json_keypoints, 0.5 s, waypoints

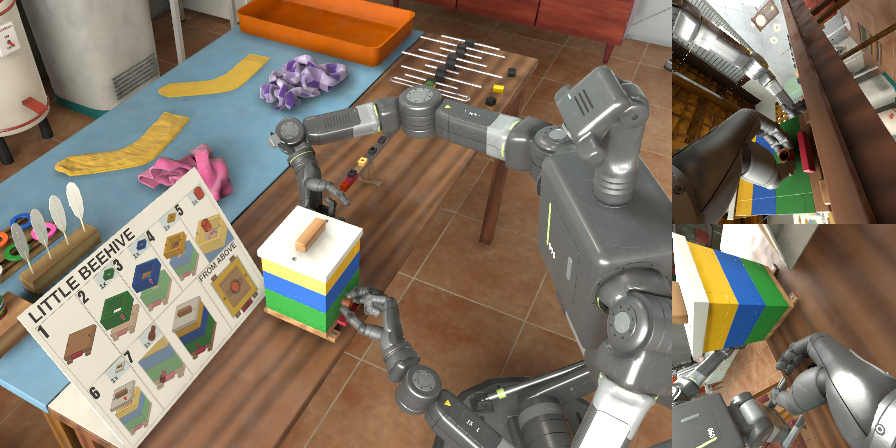R 485 -256 106, -77 64 0, 41 49 -77, 25, tips 15 27 124, 23 67 125, 6 67 125, -10 40 66, -21 40 59. L 488 -31 55, 83 -55 4, 54 80 -26, 12, tips 14 -32 124, 23 -59 125, 5 -59 125, -11 -43 56, -22 -42 51. Base. Camera 587 841 1050, -6 -74 -67, -100 8 0
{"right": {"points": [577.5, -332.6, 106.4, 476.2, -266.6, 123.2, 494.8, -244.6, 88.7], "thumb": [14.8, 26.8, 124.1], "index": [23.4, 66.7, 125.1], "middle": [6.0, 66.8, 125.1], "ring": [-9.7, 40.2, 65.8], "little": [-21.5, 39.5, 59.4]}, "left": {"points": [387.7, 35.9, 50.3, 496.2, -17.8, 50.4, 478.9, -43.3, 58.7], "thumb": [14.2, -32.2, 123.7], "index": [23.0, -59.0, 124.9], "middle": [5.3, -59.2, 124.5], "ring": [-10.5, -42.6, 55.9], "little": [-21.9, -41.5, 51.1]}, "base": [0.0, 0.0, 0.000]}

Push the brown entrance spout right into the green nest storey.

{"right": {"points": [581.0, -335.1, 103.5, 479.6, -269.2, 120.7, 498.3, -246.9, 85.9], "thumb": [14.9, 26.6, 123.9], "index": [23.4, 67.0, 125.2], "middle": [6.0, 66.6, 125.0], "ring": [-9.7, 40.2, 65.9], "little": [-21.7, 39.7, 59.3]}, "left": {"points": [389.2, 34.7, 50.4, 495.0, -22.7, 52.2, 484.3, -38.8, 57.4], "thumb": [14.7, -35.6, 122.8], "index": [23.0, -57.5, 124.4], "middle": [5.3, -57.7, 124.0], "ring": [-10.8, -42.9, 55.7], "little": [-21.3, -41.1, 51.3]}, "base": [0.6, -0.4, -0.002]}
